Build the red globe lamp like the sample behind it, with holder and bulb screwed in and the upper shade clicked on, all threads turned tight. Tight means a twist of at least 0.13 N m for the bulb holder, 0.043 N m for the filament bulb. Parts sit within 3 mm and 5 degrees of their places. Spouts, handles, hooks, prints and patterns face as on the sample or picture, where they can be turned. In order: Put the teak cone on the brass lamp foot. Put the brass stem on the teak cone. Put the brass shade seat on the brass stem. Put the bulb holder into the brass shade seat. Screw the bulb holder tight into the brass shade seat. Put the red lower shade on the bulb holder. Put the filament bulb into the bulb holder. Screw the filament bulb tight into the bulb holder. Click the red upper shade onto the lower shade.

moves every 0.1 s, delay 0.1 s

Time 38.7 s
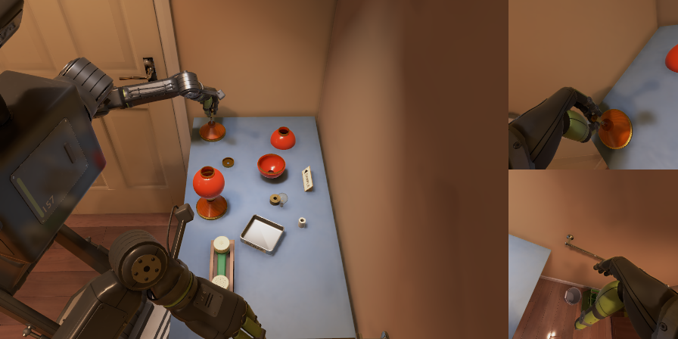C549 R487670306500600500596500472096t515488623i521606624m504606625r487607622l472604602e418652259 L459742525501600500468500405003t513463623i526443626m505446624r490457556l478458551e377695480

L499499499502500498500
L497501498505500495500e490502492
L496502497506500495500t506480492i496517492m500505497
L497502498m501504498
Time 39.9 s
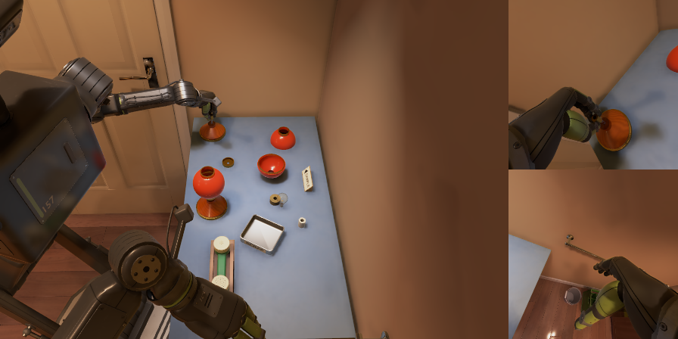C549 R487670306500600500596500472096t515488623i521606624m504606625r487607622l472604602e418652259 L459745525506600507468508405003t513463623i526443626m506447624r490457556l478458551e374697476

L499504500t506482493i494519491
L499504499
L499506499t507480493
L499499500i495518492
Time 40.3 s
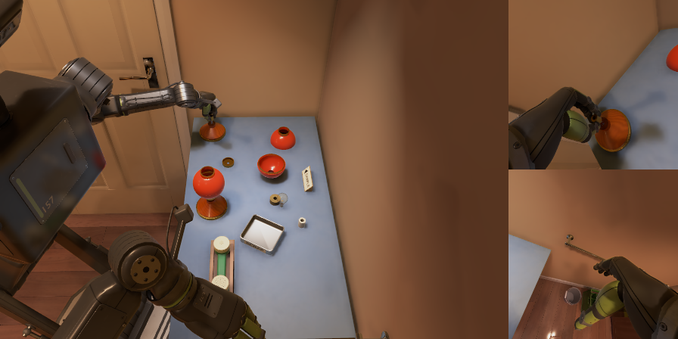C549 R487670306500600500596500472096t515488623i521606624m504606625r487607622l472604602e418652259 L459746525506600507468509406003t513463623i524443626m506448624r490457556l478458551e374697475

hold
hold
Lt502479491i499519492m500498501
L500498499i500520492m501495503
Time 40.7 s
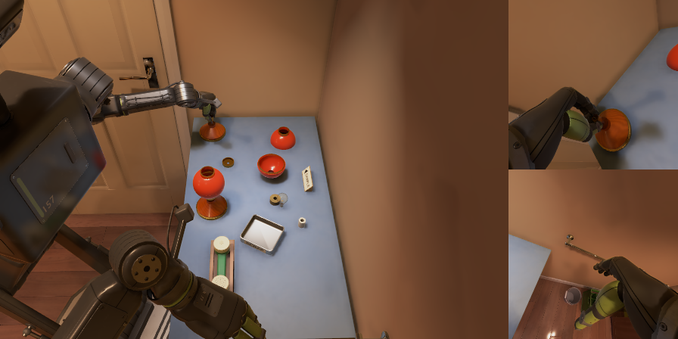C549 R487670306500600500596500472096t515488623i521606624m504606625r487607622l472604602e418652259 L459747525506600507468508405003t517464624i520440626m506452622r490457556l478458551e374697475

Lt500479491i499521491
Lt503480492i495522490m500499501
L500497500t505482493m500503498
L499497500500500499500t507483493m500505497
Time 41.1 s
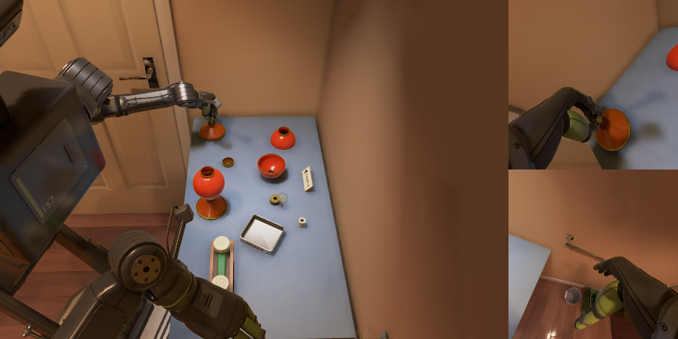C549 R487670306500600500596500472096t515488623i521606624m504606625r487607622l472604602e418652259 L459746525506600507468508405001t511462623i529446625m506446625r490457556l478458551e374697475

L498497500499500496500t507482492i493507497m499509494
L497498500499500494500
L497499500499500495500
hold
